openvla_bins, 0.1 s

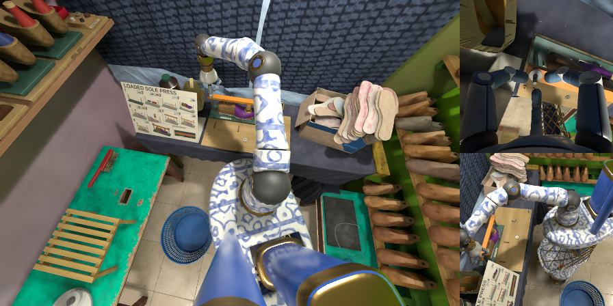R -105 -335 849, 0 41 91, 93 33 -15, 29, tips 0 -23 133, 20 11 132, -19 11 132. Base. Head -15 66. Camera 1571, 0 -41 -91

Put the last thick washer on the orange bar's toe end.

129 127 122 128 127 127 53 128 128 128 128 128 128 128 128 128 128 128 128 128 128
